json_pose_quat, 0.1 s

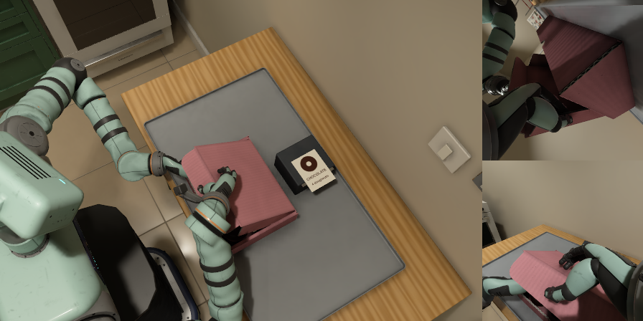R 402 20 183, -13 59 -80, 99 16 -4, 48, tips 13 9 105, 18 70 105, 4 69 105. L 440 115 108, 99 12 1, -11 98 -17, 0, tips 12 -32 103, 15 -42 103, 3 -44 104. Base. Camera 247 -360 1192, 22 35 -91, 87 -50 1
{"right": {"position": [0.402, 0.020, 0.183], "rotation": [0.252, -0.618, -0.720, -0.192], "gripper": 0.048, "thumb": [0.013, 0.009, 0.105], "index": [0.018, 0.070, 0.105], "middle": [0.004, 0.069, 0.105]}, "left": {"position": [0.440, 0.115, 0.108], "rotation": [0.712, -0.102, 0.695, -0.021], "gripper": 0.000, "thumb": [0.012, -0.032, 0.103], "index": [0.015, -0.042, 0.103], "middle": [0.003, -0.044, 0.104]}, "base": [0.000, 0.000, 0.000]}

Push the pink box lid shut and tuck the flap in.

{"right": {"rotation": [0.253, -0.618, -0.719, -0.191], "thumb": [0.013, 0.008, 0.105], "middle": [0.003, 0.069, 0.105]}, "left": {"position": [0.441, 0.115, 0.108], "rotation": [0.711, -0.102, 0.696, -0.021], "thumb": [0.012, -0.031, 0.103], "index": [0.015, -0.043, 0.103], "middle": [0.004, -0.044, 0.104]}}
